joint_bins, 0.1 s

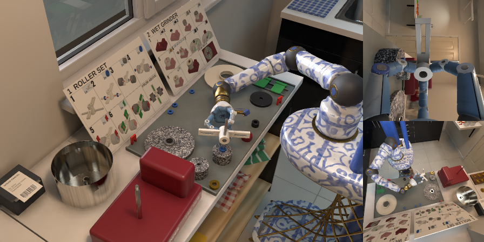R joints 48 103 71 98 -7 67 -80, 387 228 968, -50 87 3, 43 21 88, 29, tips 0 -23 132, 20 10 132, -20 10 133. Torso joints 587. Base. Camera -33 1182 1961, 39 -63 -67, -84 -54 1

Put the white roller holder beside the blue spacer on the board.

128 128 128 127 128 129 128 25 128 128 128 128 128 128 128 128 128 128 128 128 128
